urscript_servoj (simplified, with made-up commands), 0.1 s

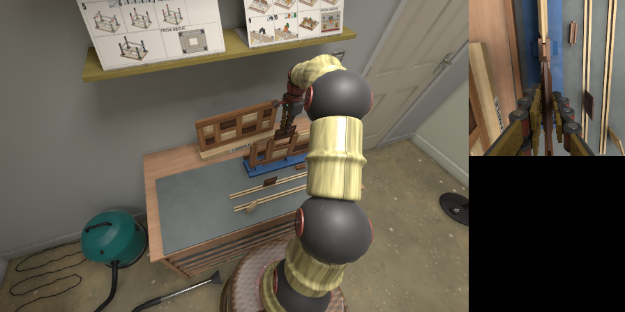R joints 29 17 34 69 -1 62 64, 595 -317 273, -2 -1 -100, -100 4 2, 13. Torso joints 262. Camera 49 160 947, 57 -22 -79, -36 -93 0
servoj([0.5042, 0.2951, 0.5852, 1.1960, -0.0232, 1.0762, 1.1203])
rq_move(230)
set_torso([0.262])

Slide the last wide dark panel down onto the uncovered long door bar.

servoj([0.5046, 0.2960, 0.5867, 1.1970, -0.0231, 1.0727, 1.1202])
rq_move(241)
